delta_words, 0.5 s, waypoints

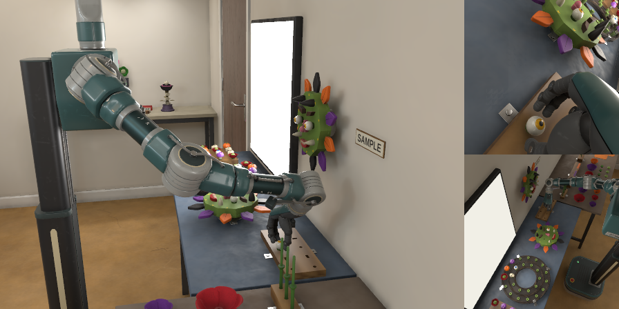R 132 583 1102, 0 100 0, -44 0 90, 36, tips 15 22 124, 24 72 125, 6 72 125, -10 40 66, -21 39 60. Base. Camera 626, 0 28 96, 100 1 0

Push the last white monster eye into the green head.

R right 1 down 3 close 13t501506500i500492500m500491500r500500499l500500500 B500500500
